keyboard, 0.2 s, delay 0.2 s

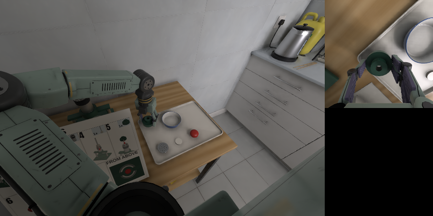R -75 530 412, 0 100 0, 96 0 -28, 64. Base. Head -26 47. Camera 576, 0 73 69, 100 0 0

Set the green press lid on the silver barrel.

> a17 r28 w1 q19 x10
